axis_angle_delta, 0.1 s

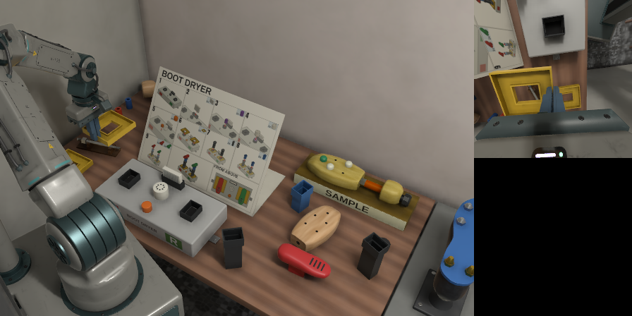R 274 465 159, 0 0 -100, -96 -27 0, 1. Base. Camera -86 -606 1059, 46 57 -68, 78 -63 1

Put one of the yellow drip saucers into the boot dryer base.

position: -2.0 -4.9 -0.5; rotation: -0.03 0.00 1.00 0.5; gripper: 0.0
base: 0.0 0.0 0.0
